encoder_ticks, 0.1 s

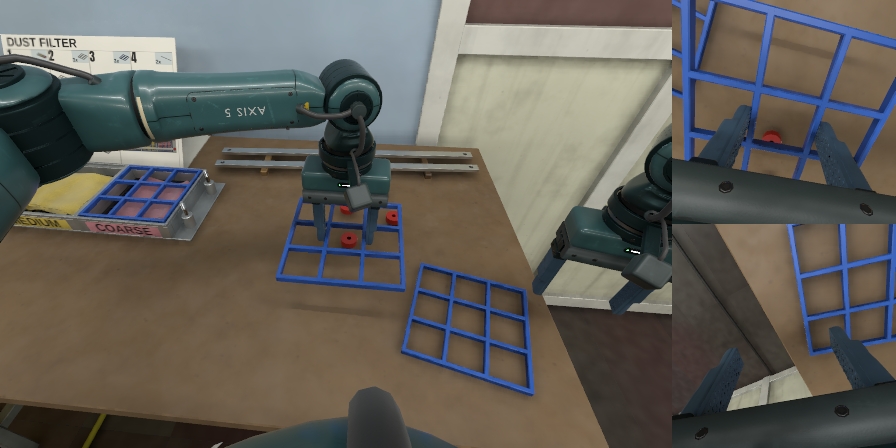R joints 79 66 -76 118 -92 96 -116, 395 -286 102, 0 0 -100, 23 97 0, 83. L joints 95 18 -94 89 -85 88 -110, 465 29 114, -1 -1 -100, 1 100 -1, 62. Torso joints 270. Base. Head 6 43. Camera 112 8 464, 73 7 -68, 10 -100 0
2943,2799,1187,3386,1000,3137,729,83,3131,2255,982,3064,1086,3047,798,62,270,0,0,2048,2112,2537

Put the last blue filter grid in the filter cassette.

2941,2760,1185,3391,994,3140,772,83,3131,2328,982,3074,1083,3055,733,50,270,0,0,2048,2112,2537
